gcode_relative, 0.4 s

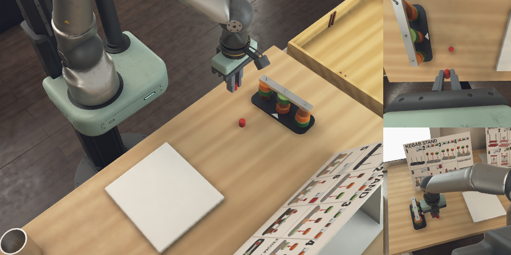R 381 233 933, 0 0 -100, 9 -100 0, 15. Camera 905 -278 1781, -48 33 -81, 65 76 -7

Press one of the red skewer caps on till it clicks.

G91 G1 X21.6 Y73.3 Z18.0 A0.0 B0.0 C0.0 S0.4
